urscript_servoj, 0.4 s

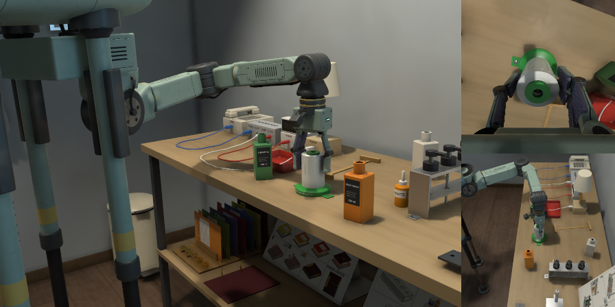R joints -9 95 83 107 83 95 88, 568 -340 822, 0 0 -100, 11 99 0, 68. Torso joints 576. Camera -488 -892 1166, 77 59 -25, 60 -80 -5
servoj([-0.1526, 1.6533, 1.4447, 1.8594, 1.4554, 1.6660, 1.5313])
rq_move(110)
set_torso([0.576])

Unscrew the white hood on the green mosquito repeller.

servoj([-0.1509, 1.6399, 1.4342, 1.8596, 1.4654, 1.6807, 1.6672])
rq_move(203)
